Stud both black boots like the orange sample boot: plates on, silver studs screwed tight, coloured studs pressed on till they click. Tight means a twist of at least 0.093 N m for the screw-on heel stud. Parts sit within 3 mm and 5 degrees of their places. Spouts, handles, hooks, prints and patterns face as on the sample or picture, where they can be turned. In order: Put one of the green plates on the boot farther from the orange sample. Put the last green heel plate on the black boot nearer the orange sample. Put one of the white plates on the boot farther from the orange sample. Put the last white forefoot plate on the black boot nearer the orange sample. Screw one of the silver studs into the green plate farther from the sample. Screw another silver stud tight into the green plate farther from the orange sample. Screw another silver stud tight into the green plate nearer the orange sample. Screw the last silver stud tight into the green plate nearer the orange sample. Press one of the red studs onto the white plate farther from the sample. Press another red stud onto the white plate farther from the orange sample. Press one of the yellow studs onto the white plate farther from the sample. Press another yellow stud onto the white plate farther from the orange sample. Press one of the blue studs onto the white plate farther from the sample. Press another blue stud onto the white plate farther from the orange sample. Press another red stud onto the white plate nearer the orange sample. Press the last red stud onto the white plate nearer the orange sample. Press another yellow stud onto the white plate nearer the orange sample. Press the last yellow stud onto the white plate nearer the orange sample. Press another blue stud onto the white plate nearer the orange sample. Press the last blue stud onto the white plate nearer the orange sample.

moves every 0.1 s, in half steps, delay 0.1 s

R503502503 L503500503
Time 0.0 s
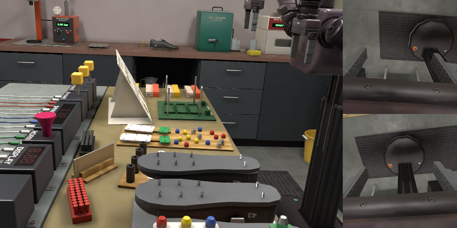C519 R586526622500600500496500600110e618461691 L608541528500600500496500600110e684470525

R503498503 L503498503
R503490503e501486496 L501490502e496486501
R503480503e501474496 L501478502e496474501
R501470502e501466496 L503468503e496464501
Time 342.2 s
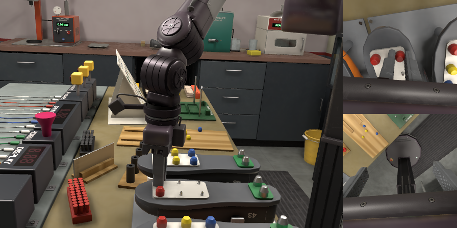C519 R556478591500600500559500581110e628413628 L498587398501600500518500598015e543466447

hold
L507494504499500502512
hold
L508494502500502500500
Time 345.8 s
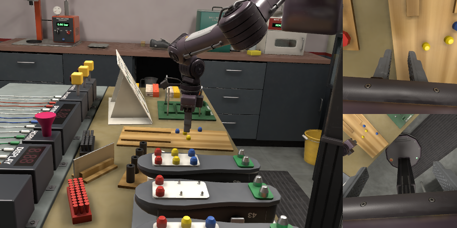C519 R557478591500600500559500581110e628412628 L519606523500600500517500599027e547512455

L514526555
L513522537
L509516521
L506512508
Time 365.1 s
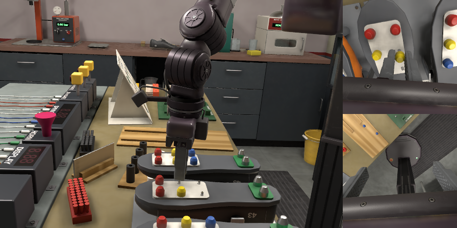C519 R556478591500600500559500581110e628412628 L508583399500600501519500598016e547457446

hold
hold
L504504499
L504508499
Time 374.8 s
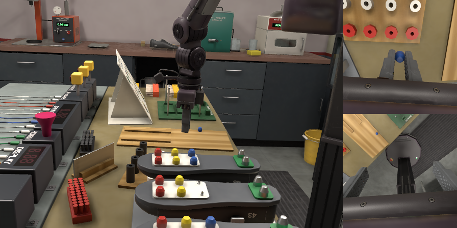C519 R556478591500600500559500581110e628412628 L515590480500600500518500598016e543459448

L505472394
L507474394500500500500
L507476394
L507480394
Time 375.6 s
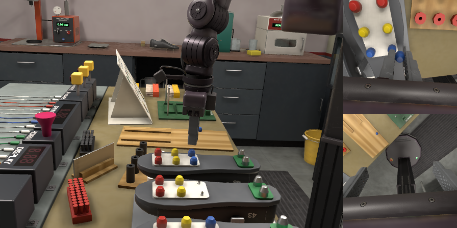C519 R556478591500600500559500581110e628412628 L516580433500600500518500598016e549440452

L507490394
L507496394
L507500394
L508506405
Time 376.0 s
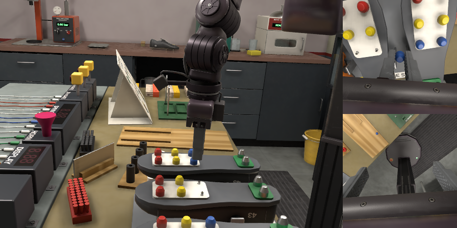C519 R557478591500600500559500581110e628412628 L517578408500600500518500598016e550444449

L507512417
L507518436
L506520454
L505520474
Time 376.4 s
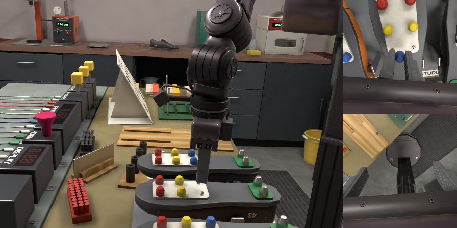C519 R557478591500600500559500581110e628412628 L518581391500600501518499598016e549455445

L503516490
hold
hold
L506500502
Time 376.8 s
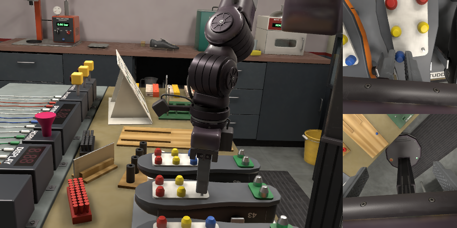C519 R556478591500600500559500581110e628412628 L518584389500600500518500598016e549460443

hold
hold
hold
L504504499
L504508499
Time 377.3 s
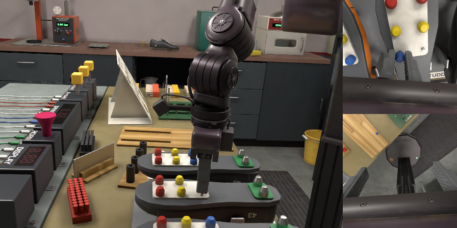C519 R557478591500600500559500581110e628412628 L518584389500600500518500598016e549460443

L504510501
L504510501
L504514501
L504518501
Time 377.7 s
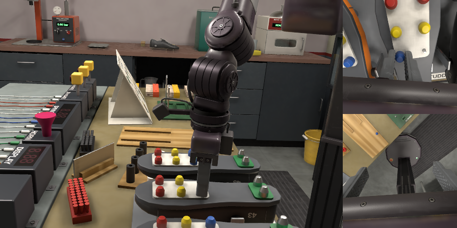C519 R556478591500600500559500581110e628412628 L518586389500600500518500598016e548462443

L504512501
hold
hold
L504504499
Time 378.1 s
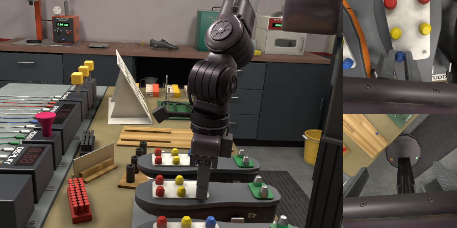C519 R557478592500600500559500581110e628412628 L518587389499600500518500598016e548464443

L504498499
hold
hold
hold
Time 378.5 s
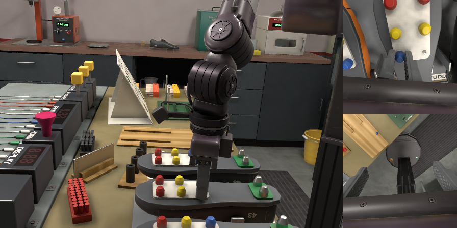C519 R556478591500600500559500581110e628412628 L518587389500600500518500598016e548463443

L504498499500500500512
hold
hold
hold
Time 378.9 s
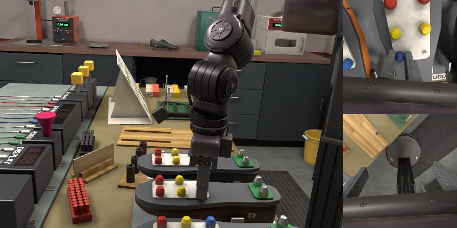C519 R556478591500600500559500581110e628412628 L518587389500600500518500598016e548463443

hold
hold
L505492503
L505480503
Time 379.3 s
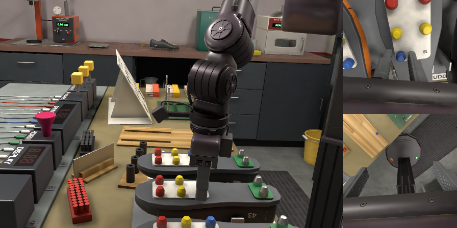C519 R557478591500600500559500581110e628412628 L518586389500600500518500598028e548463443

L504464507
L506452518
L509446536e493456519
L512450563500502500500
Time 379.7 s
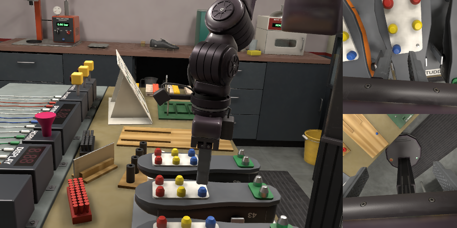C519 R556478591500600500559500581110e628412628 L518578392500600500518500598028e550455444

L514466588
L514486603
L516500605
L516510605
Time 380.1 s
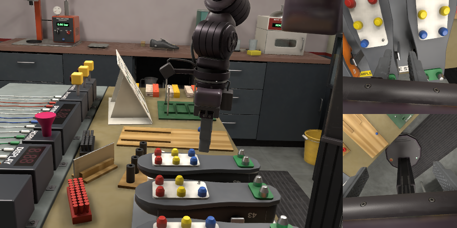C519 R557478591500600500559500581110e628412628 L520571412499600500519500598028e550440451

L516516605
L515520607
L513522607
L516522605e481516503
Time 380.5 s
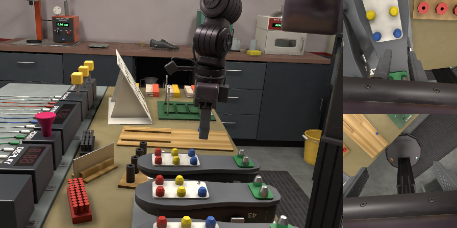C519 R556478591500600500559500581110e628412628 L522575436500600500519500598028e551434455

L516524605
L516526605
L516528605
L514528603
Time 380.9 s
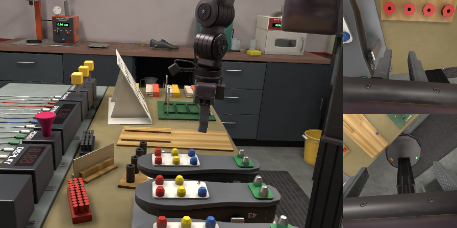C519 R556478591500600500559500581110e628412628 L525580459500600500519500598028e549436455

L514528603500502500500
L514528603
L516530604
L516530605
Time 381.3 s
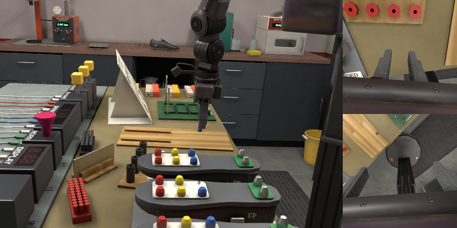C519 R557477591500600500559500581110e628412628 L527587483500600500519500598028e545447451

L516530604
L515532601
L515532601
L516532604
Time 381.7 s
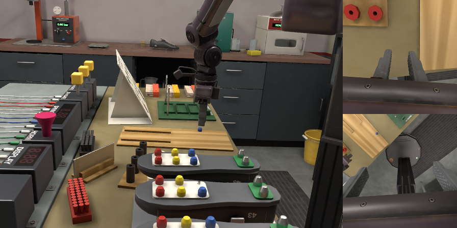C519 R556478591500600500559500581110e628412628 L529593506500600500519500598028e542474447

L516532605
L518534606
L518534606
L518534606e483582595
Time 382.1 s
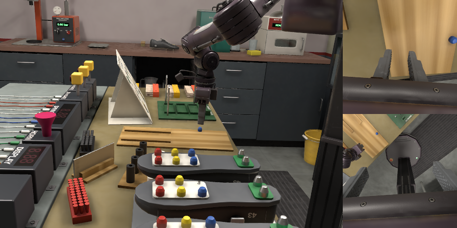C519 R557478591500600500559500581110e628412628 L531600529500600500519500598028e543509456

L517534600e471552594
L514532588e474534584
L512530571
L510526554
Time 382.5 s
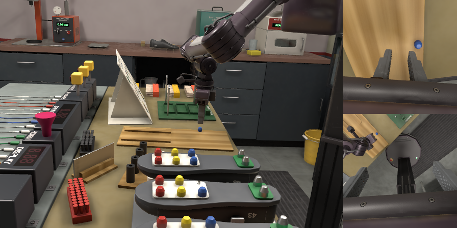C519 R556478591500600500559500581110e628412628 L533608550500600500520500598028e539523476

L509520537500502500500
L507516522
L503510511
L503504503
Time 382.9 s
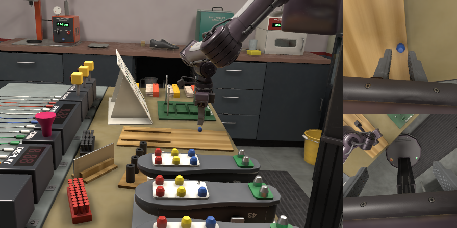C519 R557477591500600500559500581110e628412628 L534612558500600500520500598028e540528485

hold
hold
hold
L504510499
L502520499
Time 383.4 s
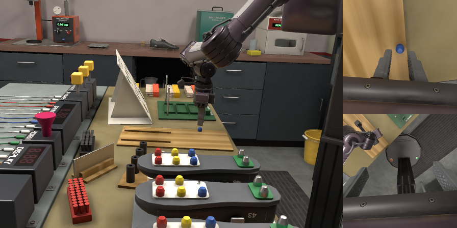C519 R556478591500600500559500581110e628412628 L534612558500600500520500598028e540528485

L502528501
L502530501
L504524501
L504514499
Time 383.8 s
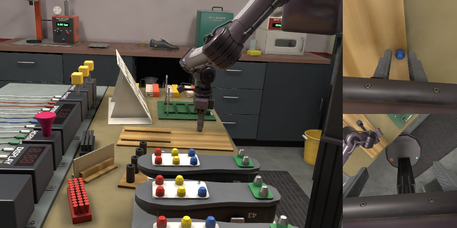C519 R556478591500600500559500581110e628412628 L534618558500600500520500598028e541529486

L502508499500498500500
hold
hold
L504500501499500502473
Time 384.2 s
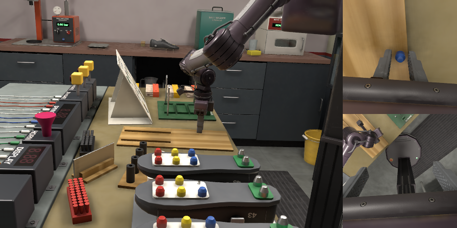C519 R557478591500600500559500581110e628412628 L534620558500600500520500598028e541530486

hold
hold
hold
hold
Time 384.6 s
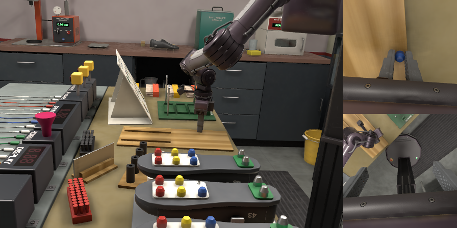C519 R556478591500600500559500581110e628412628 L534620558500600500520500598016e541530486

hold
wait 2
L502490492
L500478484
L500472467
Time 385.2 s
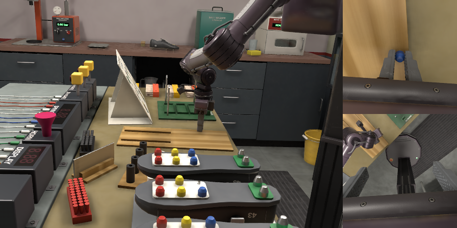C519 R556478591500600500559500581110e628412628 L534618557499600500520500598015e541529485

L498468452
L497464433
L495462418
L493462409
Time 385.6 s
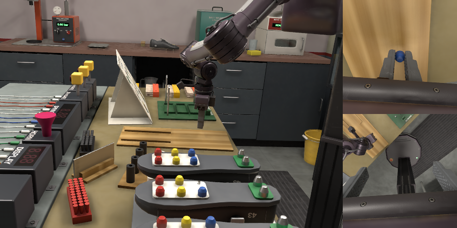C519 R556478591500600500559500581110e628412628 L533610544499600500520500598015e540524475

L494462405
L492464403
L492466403
L493468401
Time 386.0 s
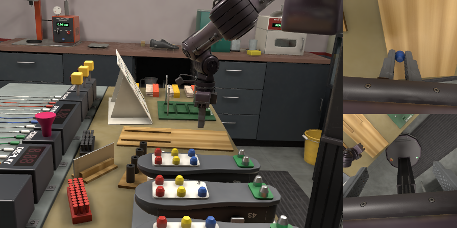C519 R556478591500600500559500581110e628412628 L531602522500600500520500598015e541506457

L491470400
L491470400
L492470399
L490472398
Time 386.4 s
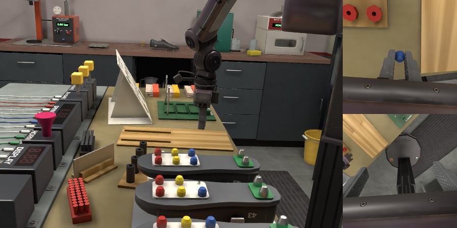C519 R557478591500600500559500581110e628412628 L529595500500600500520500598015e542478446

L490474396e515404504
L492474397
L492474397
L492478397500500500500
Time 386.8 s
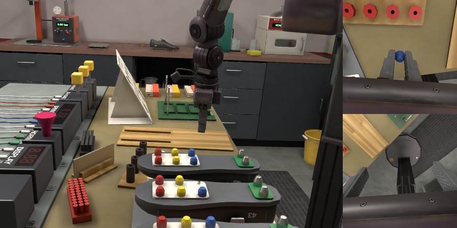C519 R557478591500600500559500581110e628412628 L526589477500600500520500598015e545453448

L492480397
L492480397
L492480397
L492482397
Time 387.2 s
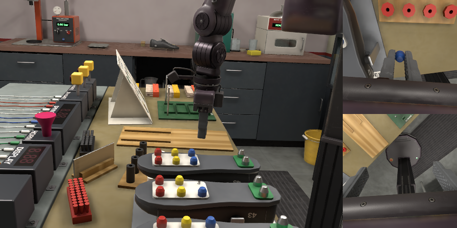C519 R557478591500600500559500581110e628412628 L524584454500600500519500598015e549442451

L494484397
L494486395
L493490395
L492494397
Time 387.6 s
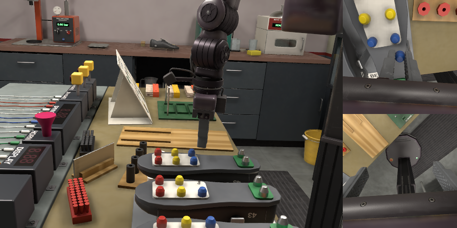C519 R557478591500600500559500581110e628412628 L521580431500600500519500598015e551440451

L492496397
L494500405
L497506418
L498512437
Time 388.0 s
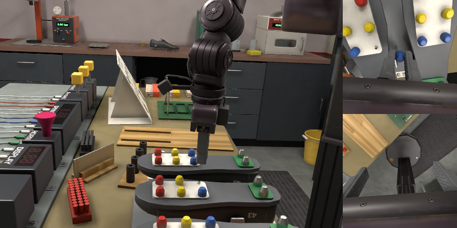C519 R556478591500600500559500581110e628412628 L519580408500600500519500598015e550446448

L500516454
L501518473
L504514486
L503508497
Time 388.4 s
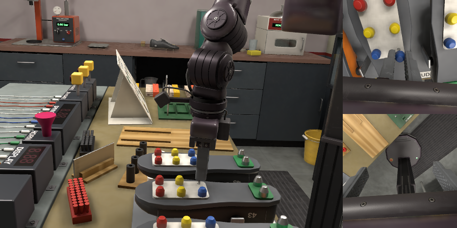C519 R556478591500600500559500581110e628412628 L518584400500600500519500598015e549453445

hold
hold
hold
L502504499500502500500
L502506501
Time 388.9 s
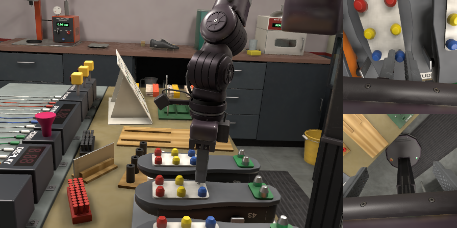C519 R557478591500600500559500581110e628412628 L518584399500600500519500598015e549454445

L502508501
L502510501
L504514501
L506518500
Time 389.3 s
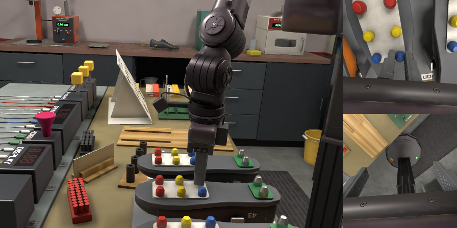C519 R556478591500600500559500581110e628412628 L518586399500600500520500598015e548456445

L506512500
L506510500
hold
hold
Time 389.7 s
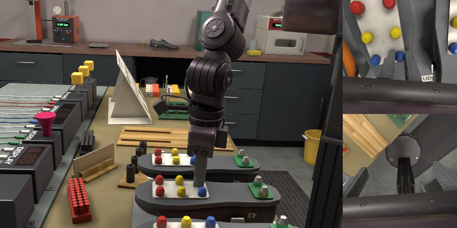C519 R557478592500600500559500581110e628412628 L518587399499600500520500598015e548457445

L506504500
L506498500
hold
hold
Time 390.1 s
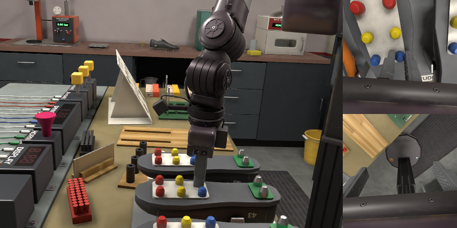C519 R556478591500600500559500581110e628412628 L518587399500600500520500598015e548457445

L506496500
hold
L506498502500500500500
hold
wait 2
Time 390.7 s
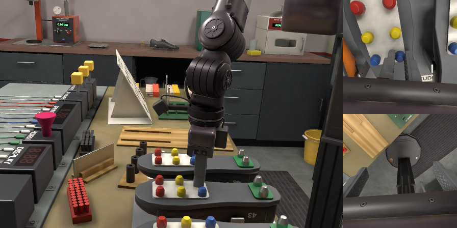C519 R556477591500600500559500581110e628412628 L518587399500600500520500598015e548457445

L506498502500500500512
hold
hold
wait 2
L504486501500502500500
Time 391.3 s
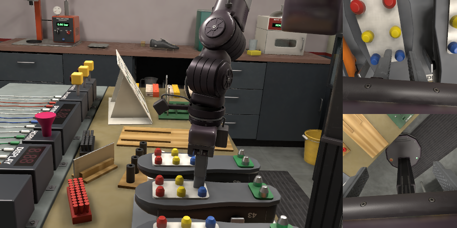C519 R557477591500600500559500581110e628412628 L518587399500600500520500598027e548456445

L502468499
L503442497
L504422501500500500540
L504418501500500500540
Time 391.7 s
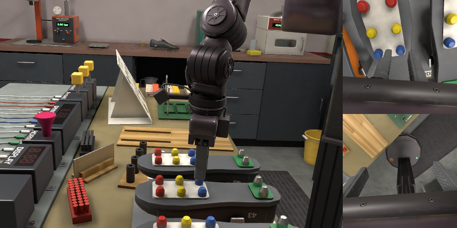C519 R556478591500600500559500581110e628412628 L518579399500600500520500598027e550450446

L506428502500500500540
L506448502500502500540
L504468499500502500540
L502486499502500499540
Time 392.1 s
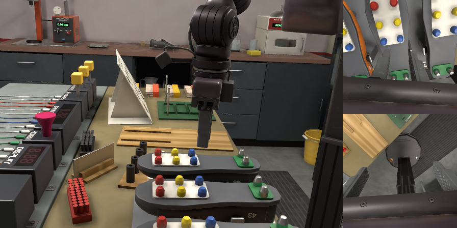C519 R557478591500600500559500581110e628412628 L518563399499600499521501598039e554439450

L502496499500500500540
L504500501500500500540
L506500502500500500540
L506500502500500500534
